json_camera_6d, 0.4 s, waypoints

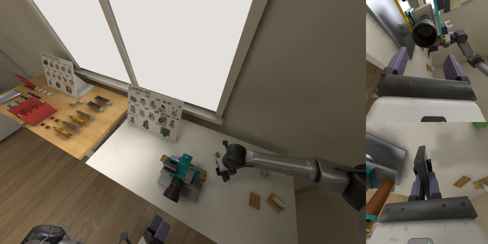R 210 239 625, 0 60 80, 98 -14 10, 14. L -88 406 494, 48 -68 56, 45 -35 -82, 82. Base. Camera 779, 0 -60 -80
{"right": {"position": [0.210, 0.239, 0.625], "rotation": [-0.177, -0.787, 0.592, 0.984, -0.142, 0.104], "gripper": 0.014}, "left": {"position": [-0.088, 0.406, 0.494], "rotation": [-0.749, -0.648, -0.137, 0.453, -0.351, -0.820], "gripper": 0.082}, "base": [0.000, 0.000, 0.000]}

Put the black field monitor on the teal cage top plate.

{"right": {"position": [0.137, 0.177, 0.568], "rotation": [-0.560, -0.664, 0.495, 0.828, -0.445, 0.341], "gripper": 0.000}, "left": {"position": [-0.089, 0.406, 0.494], "rotation": [-0.756, -0.640, -0.136, 0.447, -0.355, -0.821], "gripper": 0.082}, "base": [0.000, 0.000, -0.001]}
